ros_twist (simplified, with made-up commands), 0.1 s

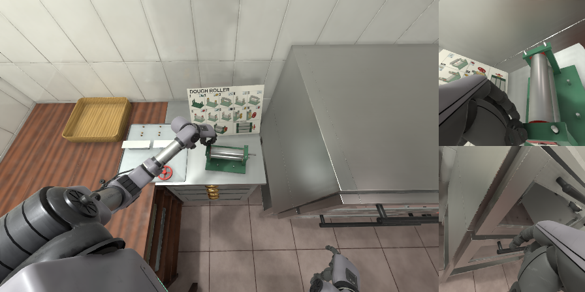R 391 -291 218, 0 0 -100, 100 0 0, 62, tips 15 -6 124, 25 99 125, 5 44 74, -11 40 66, -27 37 59. L 482 375 144, 1 0 -100, -92 38 -1, 14, tips 21 -32 123, 22 -62 125, 5 -60 124, -12 -43 56, -28 -40 51. Base. Head 43 63. Camera 206 43 939, 33 31 -89, 68 -73 0

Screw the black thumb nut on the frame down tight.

right_twist: {linear: {x: 0.000, y: 0.000, z: 0.000}, angular: {x: 0.00, y: 0.00, z: 0.00}}
right_gripper: {position: 0.063}
right_thumb: {thumb_x: 0.000, thumb_y: 0.000, thumb_z: 0.000}
right_index: {index_x: 0.000, index_y: 0.000, index_z: 0.000}
right_middle: {middle_x: 0.000, middle_y: 0.000, middle_z: 0.000}
right_ring: {ring_x: 0.000, ring_y: 0.000, ring_z: 0.000}
right_little: {little_x: 0.000, little_y: 0.000, little_z: 0.000}
left_twist: {linear: {x: 0.006, y: -0.003, z: -0.001}, angular: {x: 0.00, y: 0.03, z: -0.92}}
left_gripper: {position: 0.000}
left_thumb: {thumb_x: 0.000, thumb_y: 0.000, thumb_z: 0.000}
left_index: {index_x: 0.000, index_y: 0.000, index_z: 0.000}
left_middle: {middle_x: 0.000, middle_y: 0.000, middle_z: 0.000}
left_ring: {ring_x: 0.000, ring_y: 0.000, ring_z: 0.000}
left_little: {little_x: 0.000, little_y: 0.000, little_z: 0.000}
cmd_vel: {linear: {x: 0.000, y: 0.000}, angular: {z: 0.00}}
head: {pan: 0.00, tilt: 0.00}
